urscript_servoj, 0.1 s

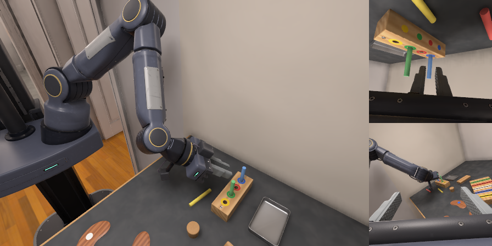R joints 5 22 -5 129 87 67 43, 404 -47 262, 30 95 -7, 90 -31 -30, 110. L joints 34 45 25 104 55 -64 -50, 547 457 83, 45 69 -56, -84 54 0, 17. Torso joints 542. Camera 764 167 483, -67 48 -56, 60 80 -3
servoj([0.0878, 0.3783, -0.0885, 2.2461, 1.5174, 1.1719, 0.7551]) # right
rq_move(0) # right
servoj([0.6005, 0.7770, 0.4309, 1.8191, 0.9648, -1.1154, -0.8789]) # left
rq_move(216) # left
set_torso([0.542])

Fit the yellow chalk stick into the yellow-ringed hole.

servoj([0.5993, 0.7643, 0.4664, 1.8407, 1.0029, -1.1492, -0.7589]) # left
rq_move(172) # left
